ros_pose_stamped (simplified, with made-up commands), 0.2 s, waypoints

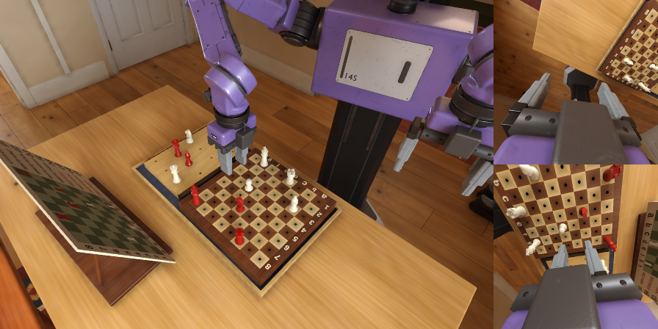R 512 -201 145, 1 0 -100, 97 -26 1, 35. L 469 162 270, 0 0 -100, 0 -100 0, 94. Camera 911 60 640, -60 -34 -72, -50 87 0
right_pose: {position: {x: 0.5117, y: -0.2013, z: 0.1448}, orientation: {x: 0.793, y: 0.610, z: 0.004, w: 0.002}}
right_gripper: {position: 0.0350}
left_pose: {position: {x: 0.4689, y: 0.1618, z: 0.2703}, orientation: {x: 1.000, y: 0.000, z: 0.000, w: 0.001}}
left_gripper: {position: 0.0940}

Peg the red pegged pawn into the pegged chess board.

right_pose: {position: {x: 0.4671, y: -0.2445, z: 0.1416}, orientation: {x: 0.793, y: 0.610, z: 0.000, w: 0.000}}
left_pose: {position: {x: 0.4691, y: 0.1615, z: 0.2706}, orientation: {x: 1.000, y: 0.001, z: 0.000, w: 0.000}}
